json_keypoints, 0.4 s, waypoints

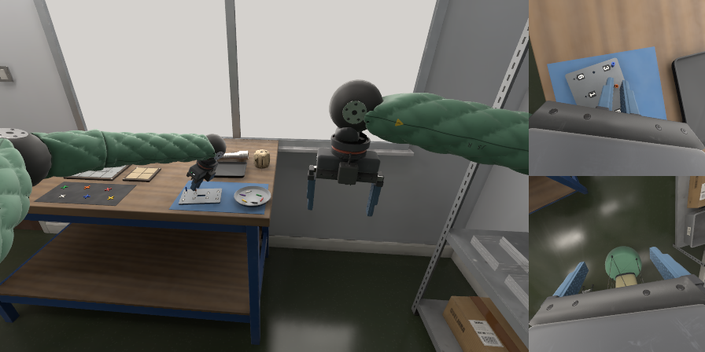R 640 -50 230, 0 0 -100, 0 -100 0, 110. L 972 444 33, 15 48 -86, 96 -29 0, 13. Camera 155 19 551, 86 17 -47, 19 -98 0
{"right": {"points": [640.0, -49.3, 349.8, 639.7, 15.4, 229.7, 639.7, -114.6, 230.0]}, "left": {"points": [954.5, 386.9, 136.8, 988.3, 439.6, 33.1, 956.6, 449.3, 33.0]}}

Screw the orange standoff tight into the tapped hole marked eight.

{"right": {"points": [639.9, -49.0, 349.7, 639.8, 15.6, 229.5, 639.6, -114.4, 230.0]}, "left": {"points": [1009.7, 394.2, 138.1, 984.1, 449.3, 34.1, 967.4, 437.9, 34.1]}}
